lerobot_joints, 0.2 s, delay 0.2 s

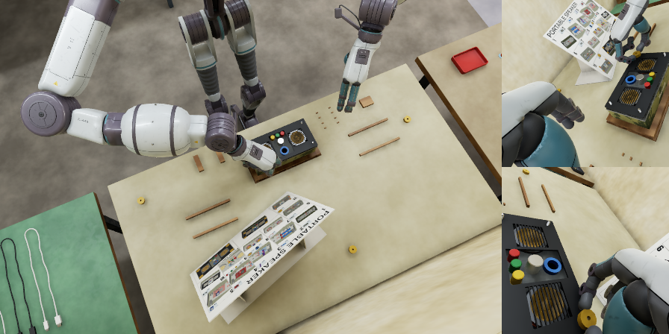R joints 57 53 -75 120 45 -54 26, 537 -96 75, 0 -3 -100, 72 70 -2, 4, tips 13 40 133, 35 74 136, 9 55 89. L joints 14 66 -18 138 56 -66 17, 445 243 192, 1 1 -100, -81 58 0, 119, tips 21 14 152, 29 -129 154, 6 -130 155. Torso joints 568. Base. Camera 861 -262 1185, -29 12 -95, 41 91 -1
{"right_j1.pos": 57.1, "right_j2.pos": 52.6, "right_j3.pos": -75.2, "right_j4.pos": 119.7, "right_j5.pos": 45.2, "right_j6.pos": -53.6, "right_j7.pos": 26.0, "right_grip.pos": 3, "right_thumb_x.pos": 13.2, "right_thumb_y.pos": 40.3, "right_thumb_z.pos": 133.3, "right_index_x.pos": 35.2, "right_index_y.pos": 73.8, "right_index_z.pos": 135.9, "right_middle_x.pos": 8.7, "right_middle_y.pos": 55.0, "right_middle_z.pos": 89.2, "left_j1.pos": 14.2, "left_j2.pos": 66.1, "left_j3.pos": -17.8, "left_j4.pos": 138.1, "left_j5.pos": 56.3, "left_j6.pos": -65.8, "left_j7.pos": 16.6, "left_grip.pos": 100, "left_thumb_x.pos": 20.9, "left_thumb_y.pos": 14.4, "left_thumb_z.pos": 151.6, "left_index_x.pos": 29.4, "left_index_y.pos": -129.5, "left_index_z.pos": 153.6, "left_middle_x.pos": 5.7, "left_middle_y.pos": -130.4, "left_middle_z.pos": 154.5, "t1.pos": 568.4, "forward.pos": 0.0, "left.pos": 0.0, "turn_left.pos": 0.0}

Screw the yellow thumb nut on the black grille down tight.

{"right_j1.pos": 57.1, "right_j2.pos": 52.6, "right_j3.pos": -75.2, "right_j4.pos": 119.8, "right_j5.pos": 45.1, "right_j6.pos": -53.6, "right_j7.pos": 26.1, "right_grip.pos": 0, "right_thumb_x.pos": 25.1, "right_thumb_y.pos": 42.1, "right_thumb_z.pos": 131.2, "right_index_x.pos": 27.7, "right_index_y.pos": 72.7, "right_index_z.pos": 133.6, "right_middle_x.pos": 8.7, "right_middle_y.pos": 55.0, "right_middle_z.pos": 89.3, "left_j1.pos": 14.1, "left_j2.pos": 66.1, "left_j3.pos": -17.8, "left_j4.pos": 138.1, "left_j5.pos": 56.4, "left_j6.pos": -65.7, "left_j7.pos": 16.6, "left_grip.pos": 100, "left_thumb_x.pos": 21.0, "left_thumb_y.pos": 14.8, "left_thumb_z.pos": 151.8, "left_index_x.pos": 29.4, "left_index_y.pos": -129.6, "left_index_z.pos": 153.9, "left_middle_x.pos": 5.7, "left_middle_y.pos": -130.5, "left_middle_z.pos": 154.5, "t1.pos": 568.4, "forward.pos": 0.0, "left.pos": -0.1, "turn_left.pos": 0.0}
